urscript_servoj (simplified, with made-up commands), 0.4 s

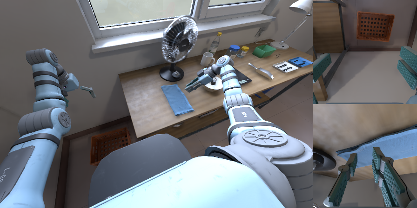R joints 41 45 56 70 -97 -75, 475 -418 73, 30 50 -81, -85 53 1, 30. L joints 70 0 45 0 -115 0, 554 211 134, 0 0 -100, 0 100 0, 120. Torso joints 273. Camera 89 -28 565, 55 -22 -80, -37 -93 0
right: servoj([0.7099, 0.7940, 0.9827, 1.2137, -1.6991, -1.3095])
right: rq_move(192)
left: servoj([1.2282, -0.0011, 0.7786, -0.0008, -2.0083, 0.0006])
left: rq_move(0)
set_torso([0.273])

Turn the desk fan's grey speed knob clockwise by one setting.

right: servoj([0.7684, 0.8200, 1.0339, 1.2295, -1.7788, -1.2398])
left: servoj([1.2348, 0.0005, 0.7769, -0.0002, -2.0132, -0.0007])
set_torso([0.235])
